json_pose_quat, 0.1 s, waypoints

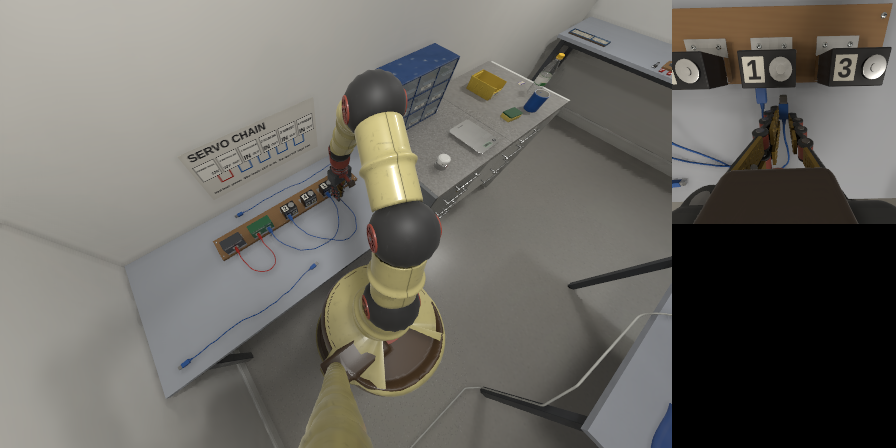R 539 -196 868, 1 0 -100, 9 -100 0, 14. Base. Camera 32 153 1728, 39 -26 -88, -55 -84 0
{"arm": {"position": [0.539, -0.196, 0.868], "rotation": [0.002, 0.999, 0.043, 0.003], "gripper": 0.014}, "base": [0.000, 0.000, 0.000]}

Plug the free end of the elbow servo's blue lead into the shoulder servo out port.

{"arm": {"position": [0.555, -0.195, 0.868], "rotation": [0.000, 0.999, 0.036, 0.004], "gripper": 0.000}, "base": [0.000, -0.001, 0.000]}
